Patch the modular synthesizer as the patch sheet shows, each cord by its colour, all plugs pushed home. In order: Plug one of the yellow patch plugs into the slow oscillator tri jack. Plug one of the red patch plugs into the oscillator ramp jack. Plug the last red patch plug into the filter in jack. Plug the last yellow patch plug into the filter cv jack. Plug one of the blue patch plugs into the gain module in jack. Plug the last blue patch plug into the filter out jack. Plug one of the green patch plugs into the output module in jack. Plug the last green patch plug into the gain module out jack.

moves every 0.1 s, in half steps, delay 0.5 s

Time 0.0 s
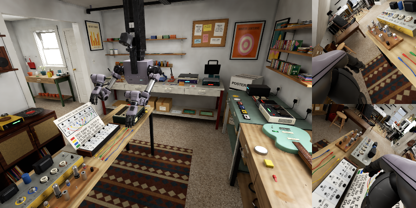C522 R364625583500600500470500405096t515488623i526605624m505606625r484606622l460602603e348638654 L447647516500600500531500595096t515512623i526395624m505394625r484394622l460398603e464638608

hold
L512490497498498500500
L528476491494494500500
L551460484490490502500
L569446479488486501500
L581436478486484501500
L585432480482484501500
L589430484480484499500
L589432488480484499500
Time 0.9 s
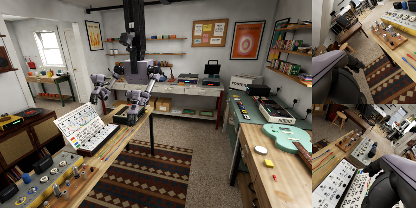C522 R364625583500600500470500405096t515488623i526605624m505606625r484606622l460602603e348638654 L451644515500600497528503596096t515512623i526395624m505394625r484394622l460398603e466638607

L588432494478484499500
L588432500476486499500
L586434506474488499500
L578442512474490499500
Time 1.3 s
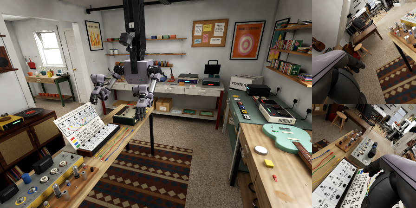C522 R364625583500600500470500405096t515488623i526605624m505606625r484606622l460602603e348638654 L469629510500599484516516597096t515512623i526395624m505394625r484394622l460398603e477639601

L563454515478492497500
L545468514482494497500
L526482509488498499500
hold
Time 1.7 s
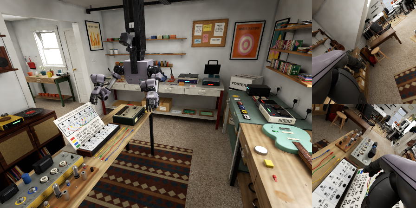C522 R364625583500600500470500405096t515488623i526605624m505606625r484606622l460602603e348638654 L489614508503594467505533594096t515512623i526395624m505394625r484394622l460398603e492639596

L502500500
hold
hold
B501500498
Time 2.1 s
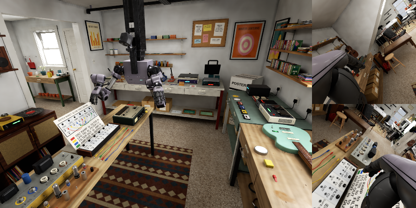C522 R364625583500600500470500405096t515488623i526605624m505606625r484606622l460602603e348638654 L501604511507588453501547588096t515512623i526395624m505394625r484394622l460398603e509640597

B502502491
B504504483
B507505474
B509506466
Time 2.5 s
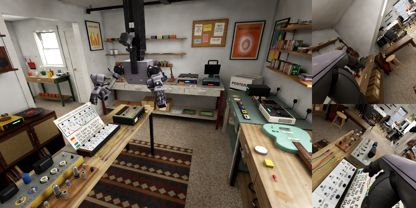C522 R364625583500600500470500405096t515488623i526605624m505606625r484606622l460602603e348638654 L502604511506588452501548588096t515512623i526395624m505394625r484394622l460398603e512641598

B511508457
B513509450
B515511444
B517512438
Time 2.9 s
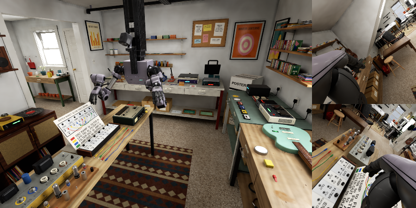C522 R361625585500600500466500406096t515488623i526605624m505606625r484606622l460602603e348638655 L497604507505588452505548588096t515512623i526395624m505394625r484394622l460398603e511641595

B518512433
B519512429
L500500500500500500500 B520513424
B520514423
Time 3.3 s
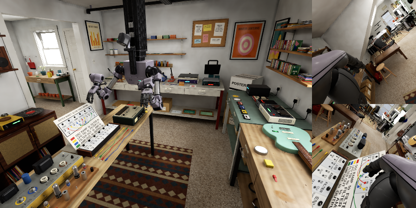C522 R351625592500600500454500411096t515488623i526605624m505606625r484606622l460602603e348638663 L475604497498588452517548586096t515512623i526395624m505394625r484394622l460398603e501641583

B521515420
B522515419
B522514418
B521514420
